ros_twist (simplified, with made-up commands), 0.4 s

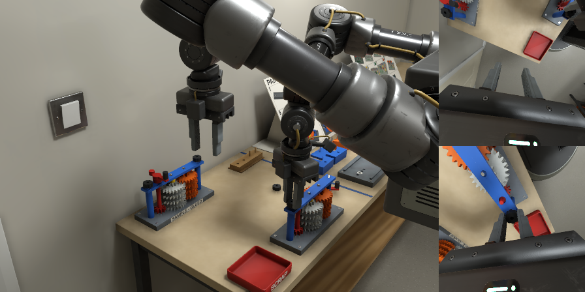R 366 86 930, 0 0 -100, -94 33 0, 22. L 487 252 1098, 0 0 -100, -98 -18 0, 41. Base. Camera -69 867 1487, 58 -69 -42, -77 -64 -2

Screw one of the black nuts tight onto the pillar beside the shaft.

right_twist: {linear: {x: 0.001, y: 0.001, z: 0.000}, angular: {x: 0.00, y: 0.00, z: -0.55}}
right_gripper: {position: 0.000}
left_twist: {linear: {x: 0.000, y: 0.000, z: 0.000}, angular: {x: 0.00, y: 0.00, z: 0.00}}
left_gripper: {position: 0.042}
cmd_vel: {linear: {x: 0.000, y: 0.000}, angular: {z: 0.000}}
